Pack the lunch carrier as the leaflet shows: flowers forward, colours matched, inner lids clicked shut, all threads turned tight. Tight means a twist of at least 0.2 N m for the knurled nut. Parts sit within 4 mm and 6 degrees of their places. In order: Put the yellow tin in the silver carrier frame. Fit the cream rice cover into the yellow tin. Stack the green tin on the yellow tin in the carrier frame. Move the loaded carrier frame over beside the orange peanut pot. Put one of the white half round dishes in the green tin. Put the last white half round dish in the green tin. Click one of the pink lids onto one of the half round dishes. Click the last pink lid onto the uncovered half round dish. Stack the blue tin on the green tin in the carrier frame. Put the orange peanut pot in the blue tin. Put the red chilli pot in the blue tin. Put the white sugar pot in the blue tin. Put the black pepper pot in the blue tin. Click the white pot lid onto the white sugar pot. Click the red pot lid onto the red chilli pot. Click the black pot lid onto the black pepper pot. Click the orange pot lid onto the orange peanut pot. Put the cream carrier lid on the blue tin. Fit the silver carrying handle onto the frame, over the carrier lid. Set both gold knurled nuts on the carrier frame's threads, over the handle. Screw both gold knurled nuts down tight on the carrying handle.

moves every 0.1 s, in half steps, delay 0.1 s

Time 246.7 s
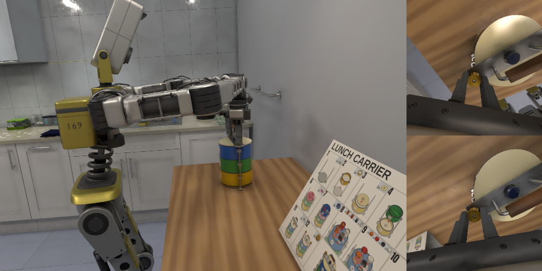C513 R525570514500600500535500594024e495520448 L522571552500600500430500429024e467523599

R501504498499612502500 L501502503501612498500
R501504498499614502500 L501502503501612498500
R501504498500606500500 L501502503503604499500e501496498
R501504498500566500500 L501502503503564499500
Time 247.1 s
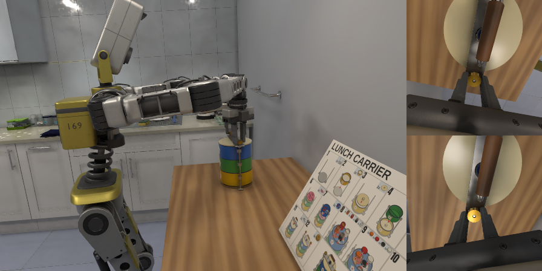C513 R525570514500600501596500529024e495518448 L522571552500600500401500513024e467523598

R501504498499518502510 L501502503501514498510
R501504498497460501509 L501502503500456500509
R500502500500412500500 L502500501500412500500
R498498499500392500500 L501498498500392500500
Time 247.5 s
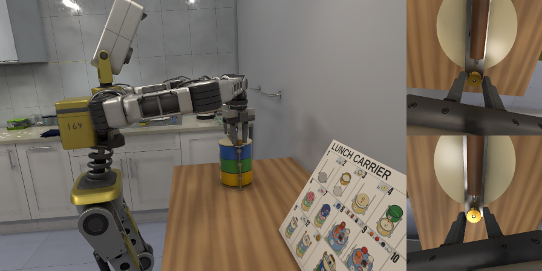C513 R526571514500600500586500550033e495519448 L522571553500600500401500489033e467523599

R498498499500390500500 L500500500500388500500e500494500
R500500500500388500500 L500500500500390500500
R502500501500388500500 L502498501500390500500
R500500500500388500500 L500500500500388500500
